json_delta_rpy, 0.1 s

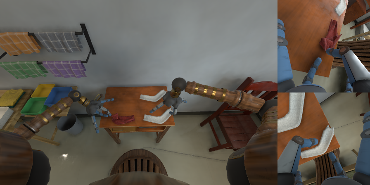R 498 -238 100, 0 0 -100, -96 -29 0, 60, tips 0 -40 179, 146 0 157, 0 40 179, -146 0 157. L 467 251 34, -18 -66 -73, -15 -71 68, 31, tips 0 25 179, 146 0 157, 0 -25 179, -146 0 157. Base. Head 0 54. Camera 100 -8 862, 58 0 -81, 0 -100 -1

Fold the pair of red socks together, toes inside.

{"right": {"position": {"x": 0.5, "y": -3.0, "z": 0.1}}, "left": {"position": {"x": -0.1, "y": -1.2, "z": -2.7}, "rotation": {"roll": -0.6, "pitch": -0.4, "yaw": -0.6}}}
